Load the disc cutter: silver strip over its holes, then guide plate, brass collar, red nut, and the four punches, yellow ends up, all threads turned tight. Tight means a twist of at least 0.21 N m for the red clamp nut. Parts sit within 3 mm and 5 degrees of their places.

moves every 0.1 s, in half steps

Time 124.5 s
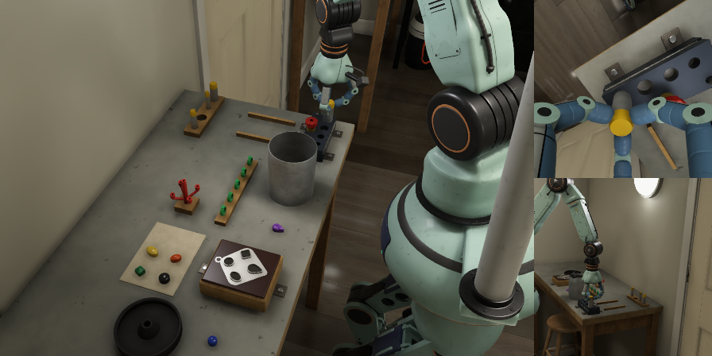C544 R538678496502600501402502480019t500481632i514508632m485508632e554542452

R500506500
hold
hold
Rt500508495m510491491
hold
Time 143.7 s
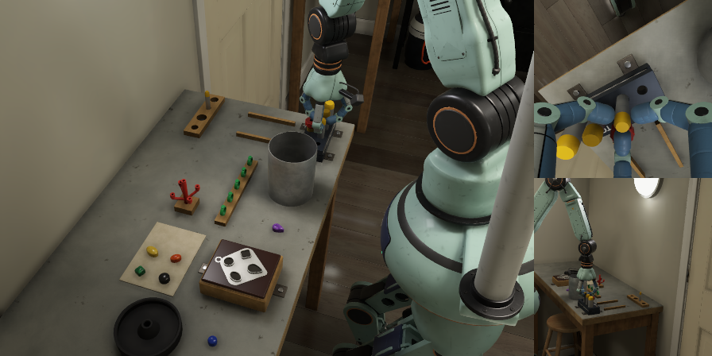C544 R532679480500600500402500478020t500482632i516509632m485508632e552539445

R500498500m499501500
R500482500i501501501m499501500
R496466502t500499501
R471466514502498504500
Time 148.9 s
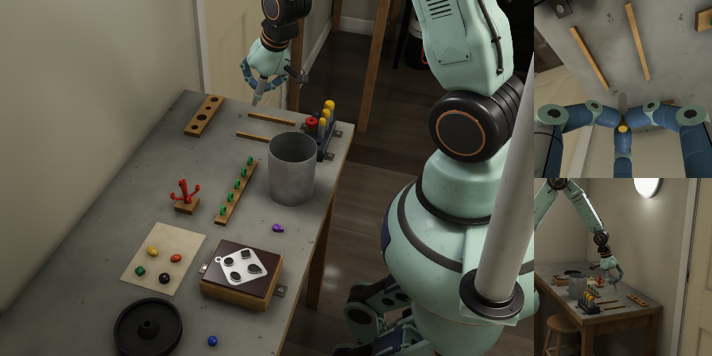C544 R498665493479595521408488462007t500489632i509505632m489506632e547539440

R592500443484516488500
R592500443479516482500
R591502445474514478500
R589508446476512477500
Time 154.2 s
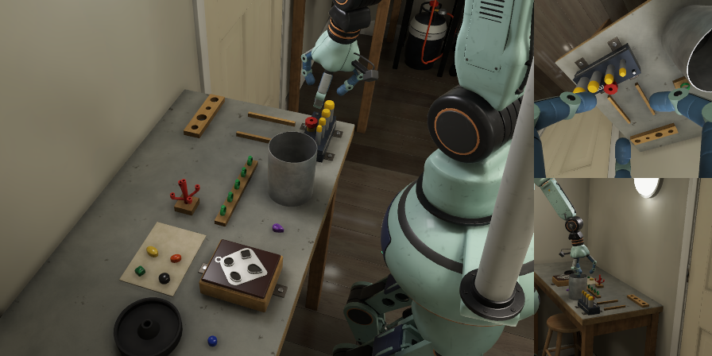C544 R531649473485597517403489478061t500462640i533519639m467519639e573527414

R498456501505500504500
R496482502501500502500
R498498501
R500506500
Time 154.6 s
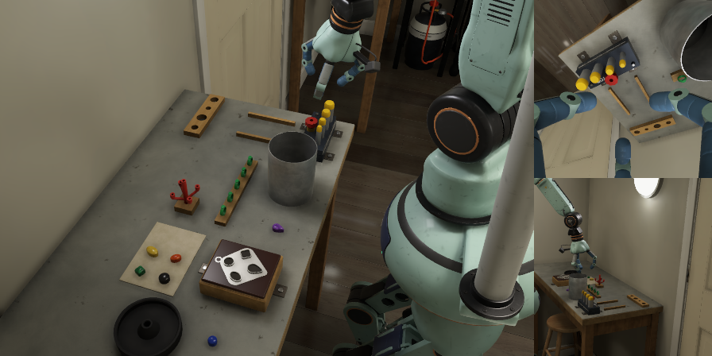C544 R530646473484597519403489477061t500462640i533519639m467519639e577526409

hold
hold
hold
hold
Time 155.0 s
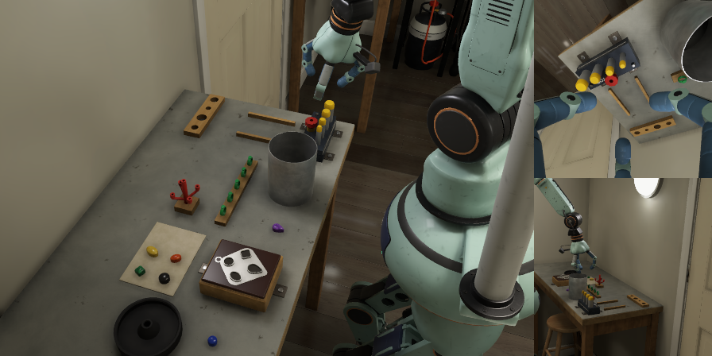C544 R530646473484597518403489477061t500462640i533519639m467519639e577526410

hold
hold
hold
hold
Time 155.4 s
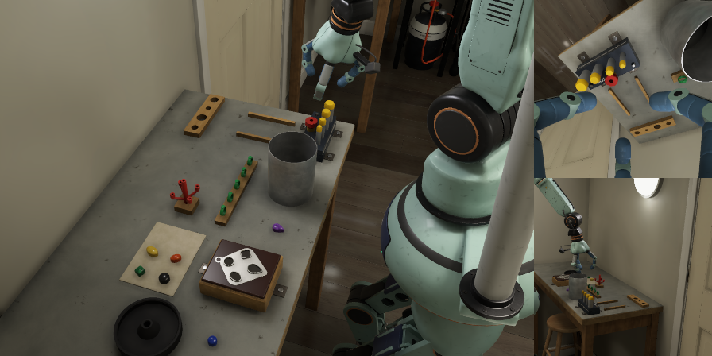C544 R530646473484597518403489477061t500462640i533519639m467519639e577526410

done
